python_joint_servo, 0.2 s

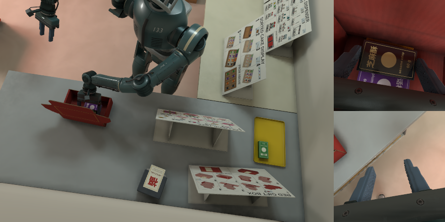R joints 95 98 -83 122 -97 73 26, 408 -432 246, 50 0 -87, 0 -100 1, 50. L joints 81 -11 -110 62 -129 81 111, 557 -60 49, 57 28 -77, 43 -90 0, 94. Torso joints 454. Base. Camera 725 473 1313, -33 -15 -93, -60 80 8
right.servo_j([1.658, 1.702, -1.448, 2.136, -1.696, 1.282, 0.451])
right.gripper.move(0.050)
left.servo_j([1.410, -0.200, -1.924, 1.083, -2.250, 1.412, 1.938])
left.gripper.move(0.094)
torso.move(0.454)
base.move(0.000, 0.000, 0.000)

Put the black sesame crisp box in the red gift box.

left.servo_j([1.413, -0.197, -1.923, 1.083, -2.248, 1.411, 1.935])
left.gripper.move(0.080)
